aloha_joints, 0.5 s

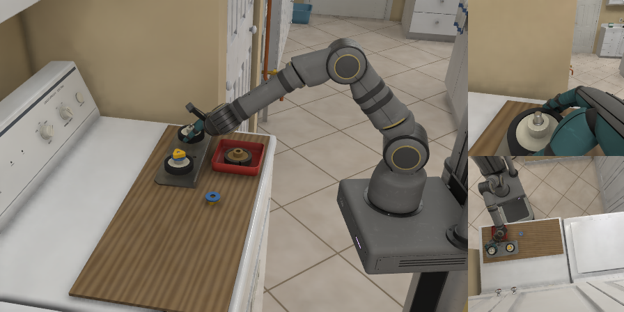R joints 19 33 10 95 102 -52 -9, 569 -238 49, 63 -30 -72, -43 -90 0, 69, tips 12 0 105, 20 82 106, 5 81 105. Torso joints 529. Camera 571 1026 782, -8 -84 -54, -100 8 2
[0.324, 0.574, 0.168, 1.658, 1.783, -0.912, -0.150, 0.86, 0.012, 0.000, 0.105, 0.020, 0.082, 0.106, 0.005, 0.081, 0.105, 0.529]

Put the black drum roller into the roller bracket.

[0.321, 0.582, 0.165, 1.661, 1.775, -0.908, -0.137, 0.68, 0.014, 0.012, 0.105, 0.019, 0.079, 0.107, 0.005, 0.072, 0.105, 0.529]
